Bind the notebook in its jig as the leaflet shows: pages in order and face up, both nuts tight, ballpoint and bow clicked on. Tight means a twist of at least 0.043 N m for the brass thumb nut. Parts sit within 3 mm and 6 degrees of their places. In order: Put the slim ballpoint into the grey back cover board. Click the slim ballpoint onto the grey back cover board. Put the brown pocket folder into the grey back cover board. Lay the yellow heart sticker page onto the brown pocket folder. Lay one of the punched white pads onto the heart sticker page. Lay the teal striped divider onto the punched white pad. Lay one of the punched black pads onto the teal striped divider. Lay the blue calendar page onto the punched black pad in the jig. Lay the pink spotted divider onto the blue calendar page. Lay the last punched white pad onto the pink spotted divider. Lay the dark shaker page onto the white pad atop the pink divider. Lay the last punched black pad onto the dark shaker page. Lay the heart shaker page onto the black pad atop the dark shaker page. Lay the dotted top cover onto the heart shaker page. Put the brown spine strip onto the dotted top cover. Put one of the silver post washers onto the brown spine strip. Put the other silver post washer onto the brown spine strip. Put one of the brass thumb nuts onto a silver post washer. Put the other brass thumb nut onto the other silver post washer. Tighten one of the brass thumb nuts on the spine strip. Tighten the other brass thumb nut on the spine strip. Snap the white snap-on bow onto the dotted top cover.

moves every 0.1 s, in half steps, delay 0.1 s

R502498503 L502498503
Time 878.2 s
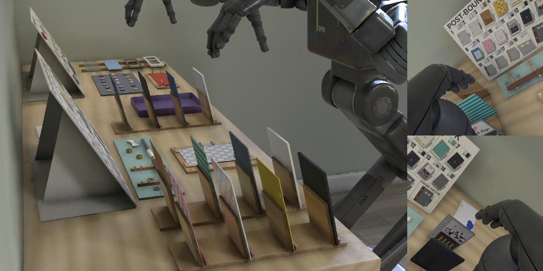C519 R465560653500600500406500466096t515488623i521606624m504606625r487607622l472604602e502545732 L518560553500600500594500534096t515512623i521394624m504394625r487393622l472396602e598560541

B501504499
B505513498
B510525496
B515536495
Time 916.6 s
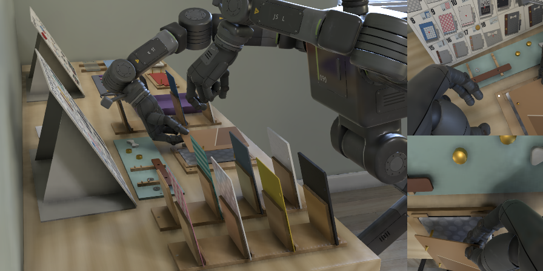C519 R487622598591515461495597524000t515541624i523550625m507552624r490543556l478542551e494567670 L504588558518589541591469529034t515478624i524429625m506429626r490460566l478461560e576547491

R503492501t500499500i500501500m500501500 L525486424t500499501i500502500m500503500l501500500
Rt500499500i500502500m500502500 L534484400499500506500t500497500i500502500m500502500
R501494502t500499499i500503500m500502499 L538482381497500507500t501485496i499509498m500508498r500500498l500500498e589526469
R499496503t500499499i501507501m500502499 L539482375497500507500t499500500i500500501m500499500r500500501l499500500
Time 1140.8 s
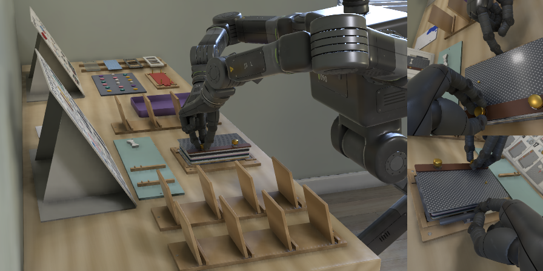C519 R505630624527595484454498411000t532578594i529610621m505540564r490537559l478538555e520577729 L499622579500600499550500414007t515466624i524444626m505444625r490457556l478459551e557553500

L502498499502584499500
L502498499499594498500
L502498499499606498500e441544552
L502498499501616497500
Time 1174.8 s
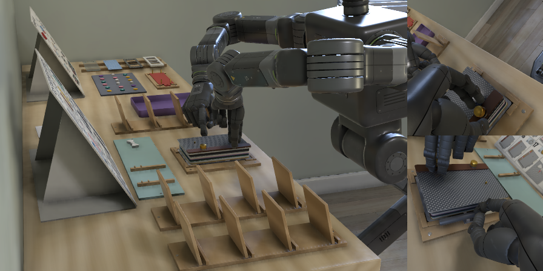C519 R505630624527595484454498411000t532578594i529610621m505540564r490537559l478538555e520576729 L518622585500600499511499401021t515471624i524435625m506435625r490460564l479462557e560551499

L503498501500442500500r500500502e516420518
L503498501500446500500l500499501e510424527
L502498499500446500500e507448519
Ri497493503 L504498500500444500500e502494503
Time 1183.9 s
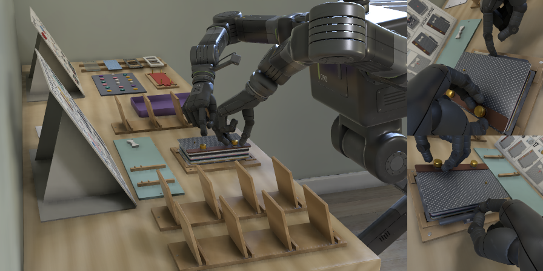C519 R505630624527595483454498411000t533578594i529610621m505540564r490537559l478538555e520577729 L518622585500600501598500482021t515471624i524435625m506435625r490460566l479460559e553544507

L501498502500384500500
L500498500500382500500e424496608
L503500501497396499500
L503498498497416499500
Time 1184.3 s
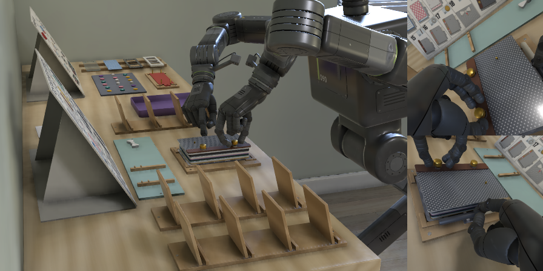C519 R504630624527595484454498411000t532578594i529610621m505540564r490537559l478538555e520576729 L517621585499600501584500554021t515471624i524435625m506435625r490460566l479460559e540543526

L504500500499448498500
L503500498499476498500
hold
Ri497494502
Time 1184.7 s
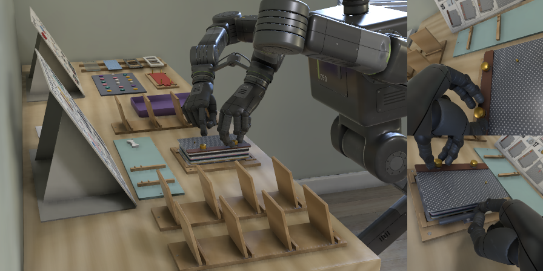C519 R505630624527595484454498411000t532578594i529610621m505540564r490537559l478538555e520576729 L518621585500600500569500572021t515471624i524435625m506435625r490460566l479460559e537545531

L502498499
hold
Lt500499500m500501500
Ri497493503 Lt500496500i500504500m500504500
hold
Lt500496500i500504500m500504500
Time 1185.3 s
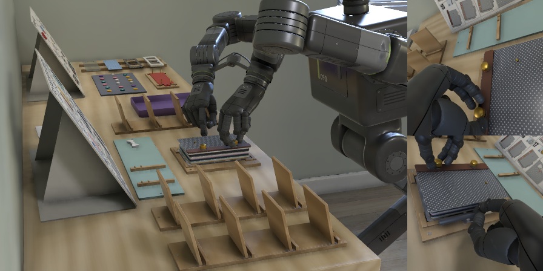C519 R505630624527595483454498411000t532578594i529610622m505540564r490537559l478538555e520576729 L518621585500600500569500572015t515468624i524438625m506438625r490460566l479460559e537545531

Lt500501500i500504500m500504500
Ri497494502 Li500504500m500504500
Li500504500m500504500
Li500504500m500505500
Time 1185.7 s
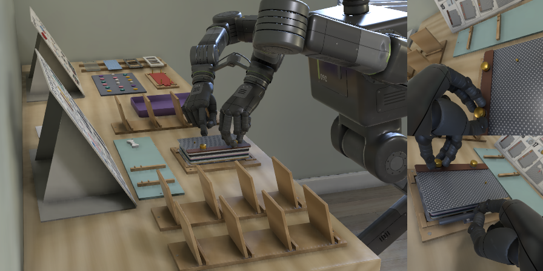C519 R504630624527595483454498411000t532578594i529610622m505540564r490537559l478538555e520576729 L518621585500600500569500572012t515469624i524443625m506443625r490460566l479460559e537545531

Li500505500m500499500
Lt501497500i499501500m500501500
Lt501493498i499502498m500503498r500500499l500500499
Lt501490498i499503498m499505498r500500497l500500497
Lt501491497i499504498l501500497
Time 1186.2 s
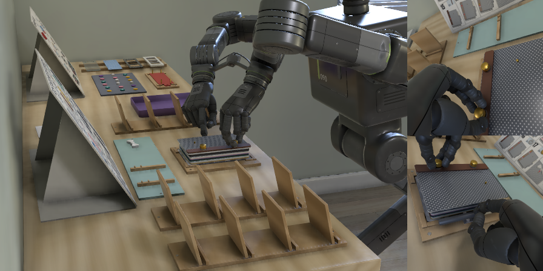C519 R504630624527595483454497411000t532578594i529610622m505540564r490537559l478538555e520576729 L518621585500600500569500572009t515468624i524444625m507443625r490460565l478460559e537545531

Ri497494501 L502498499500518500500t500491498i499505499m500505498r500500497
L502498499500542500500m500505498r500500497l501499498
L502498499501574502500l500500498e533486441
Ri497493502 L502498499501598502500r500500497l500500498
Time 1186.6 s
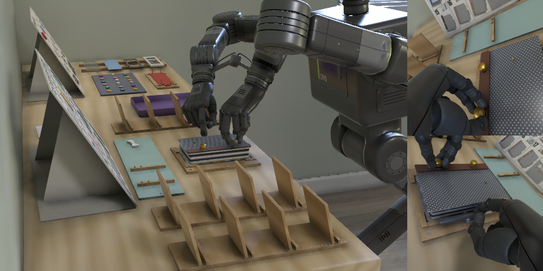C519 R505630624527595483454498411000t532578594i529610621m505540564r490537559l478538555e520576729 L518622585500600500581500559008t515467624i524444625m506444625r490460561l479460555e540544526

Ri496492503 L503498498500612500500t500490497m500505498l500500498e569496399
L503498498500618500500t500489497i499505498r500499497l500499498
L503498498500612500500t500487496i498506498m500506498l500499498e582506405
Ri497493503 L503498498502608499500i498507497m499506497
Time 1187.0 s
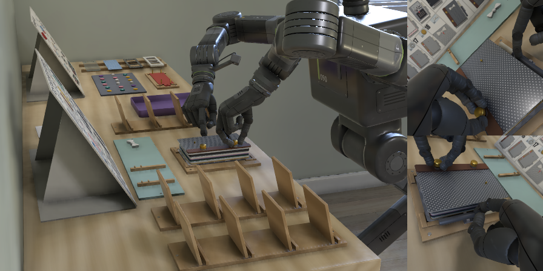C519 R505630624527595483454498411000t532578594i529610621m505540564r490537559l478538555e520576729 L518622585500600499599499488008t515467624i524444625m506444625r490459558l479459553e553544507

L502498499502594499500m499507497r499499499l500499499e557486456
L502498499503576501500r499499499l500499499e539472482
L502498499503562501500
L502498499502556499500
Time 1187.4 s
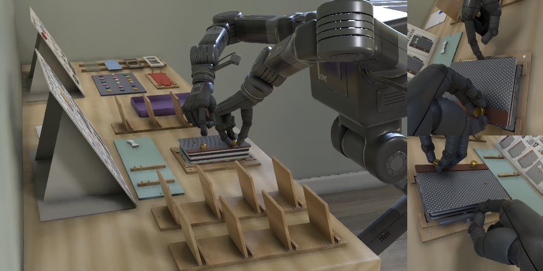C519 R505630624527595483454497411000t532578594i529610622m505540564r490537559l478538555e520577729 L518622585500600499575500434007t515466624i524444625m506444625r490458557l478458551e562540502

L501498497500554500500r500499499
L499498498500554500500e500520488
L499498498500554500500
Ri497493502 L501498497502554499500
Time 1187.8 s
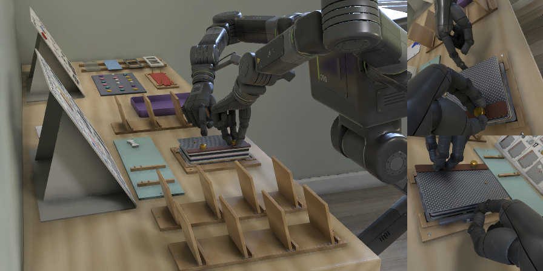C519 R505630624527595483454498411000t532578594i529610622m505540564r490537559l478538555e520576729 L518622585499600499546500411007t515466624i524444625m506444625r490457556l478458551e562542501

L501498497502556499500
L502498499501570497500
L502498499499586498500e459566514
L502498499499600498500t498489496
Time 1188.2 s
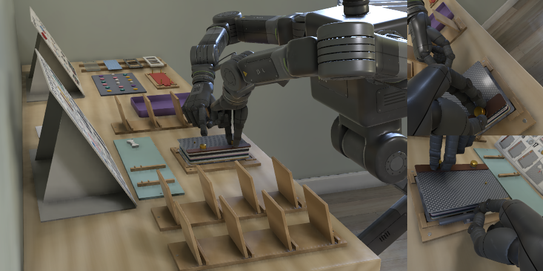C519 R505630624527595483454498411000t532578594i528610621m505540564r490537559l478538555e520576729 L518622585499600499505500400007t515466624i524443625m506444625r490457556l478458551e557555500

L502498499501610497500e435542551
Ri498494502 L500498500501616497500
L500496500501618497500e428520577
L500498500499616498500
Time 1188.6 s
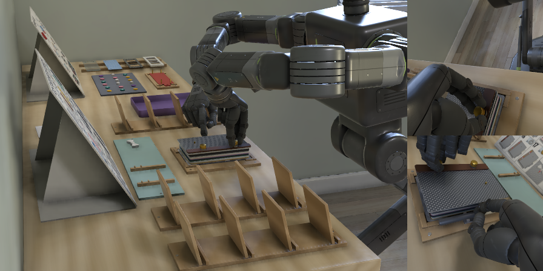C519 R505630624527595484454498411000t533578594i529610621m505540564r490537559l478538555e520576729 L518622585499600500437500422007t514465624i524443625m506444626r490457556l478458551e545562511

L502496499499618498500e439502586
L502496499497608499500
L502496499497590499500
L502496499497558499500e479494542
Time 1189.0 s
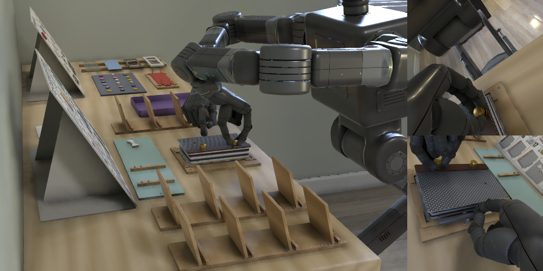C519 R504630624527595483454498411000t532578594i529610621m505540564r490537559l478538555e520576729 L518622585499600501401500486007t514466624i524444625m505444626r490457556l478458551e535563525

L502496499499528498500
hold
Ri497494502
hold
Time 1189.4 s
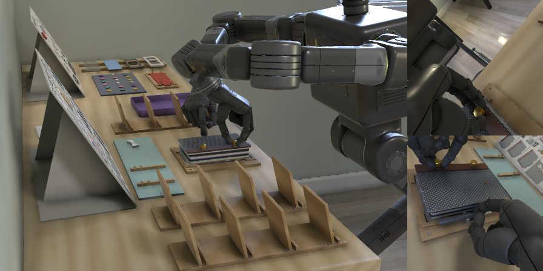C519 R504630624527595484454498411000t532578594i529610621m505540564r490537559l478538555e520576729 L518622585500600500400500504007t514466624i524444625m505444626r490457556l478458551e534562527

Lt500492497i499505498m500506497
L502498499500496500500t500498499i500501499m500502499
L502498499500488500500t500501500i500499500m500499500
L502498499500472500500t500501500i500499500m500498500
L502498499500452500500t500502500i500498500m500498500
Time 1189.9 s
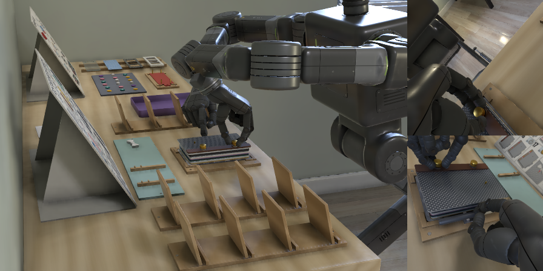C519 R504630624527595483454498411000t532578594i529610621m505540564r490537559l478538555e520576729 L518622585501600500400501499010t514467624i524442625m506442626r490457556l478458551e535563526

Ri496493502 L502498499501424502500t500502500i500498500m500498500e529498448
L502498499499400503500t500504500i500494500m500494500r500501502l500501501
L502498499500386500500t501503500r500501504l500502504e557492418
L502498499502382499500t501501500l501503504
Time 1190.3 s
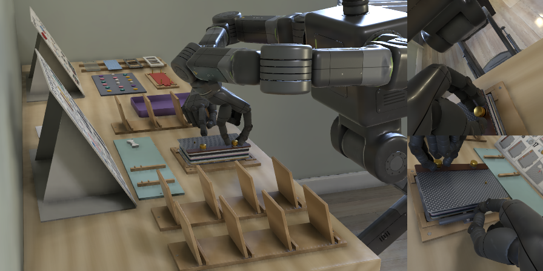C519 R505630624527595483454498411000t532578594i529610621m505540564r490537559l478538555e520576729 L518622585499600499415499448018t514471624i524438625m506437626r490458557l478459552e542562514

L502498499503384501500r500501506l501501505e571484422
L502498499501384502500m501500499
Ri497494502 L503498498501388502500r500501505l500500503e568456447
L503496501501392502500t501500501r500500502
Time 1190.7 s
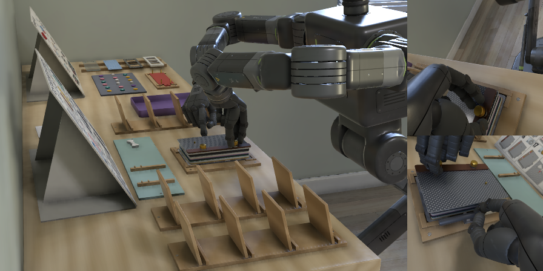C519 R505630624527595483454498411000t532578594i528610621m505540564r490537559l478538555e520576729 L518622585500600499477499403020t514471624i524436625m506435625r490459563l479460557e555558501

L503496501503410501500r500500502l500500502e544430484
L504496502503430501500e528420506
L503498501500444500500
Ri498494503 L503498501498448501500
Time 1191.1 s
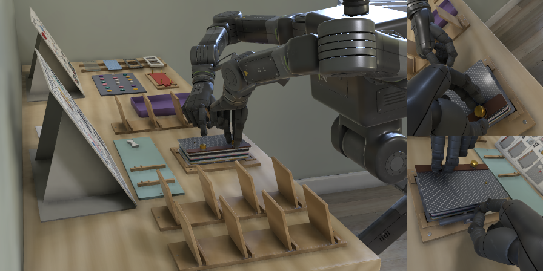C519 R505630624527595483454498411000t532578594i528610621m505540564r490537559l478538555e520576729 L518622585500600500533500406021t515471625i524436625m507435625r490460566l478461559e561543501

L503498501500448500500e507446522
L503498501500448500500e504488502
Ri498495502 L502500499500448500500e499526487
L501498497500446500500
